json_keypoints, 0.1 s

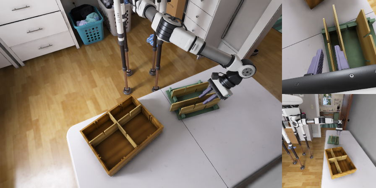R 786 297 868, 14 -55 -82, -97 -25 0, 28. Base. Camera 1195 -25 1545, -55 1 -83, 3 100 -1
{"arm": {"points": [768.9, 363.2, 966.2, 809.2, 303.1, 867.5, 762.7, 291.0, 867.5]}, "base": [0.0, 0.0, 0.000]}

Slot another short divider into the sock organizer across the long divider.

{"arm": {"points": [769.0, 363.8, 944.6, 809.4, 303.7, 845.9, 762.8, 291.6, 845.9]}, "base": [0.1, -0.1, 0.000]}
